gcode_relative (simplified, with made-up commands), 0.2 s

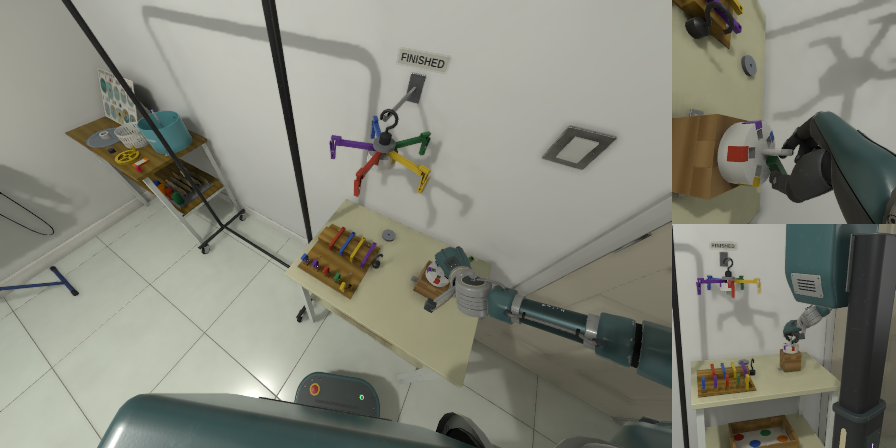R 492 -310 138, 34 -50 -80, 88 47 9, 9, tips 15 30 124, 15 64 125, 7 44 71, -10 41 64, -22 40 58. Base. Camera 126 5 787, 60 8 -80, 13 -99 0

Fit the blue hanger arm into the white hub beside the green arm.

G91 G1 X0.4 Y-0.1 Z-0.1 A0.0 B0.0 C0.0 S9.5
M100 (thumb) -0.8 -0.9 0.0
M100 (middle) 0.0 0.6 1.5
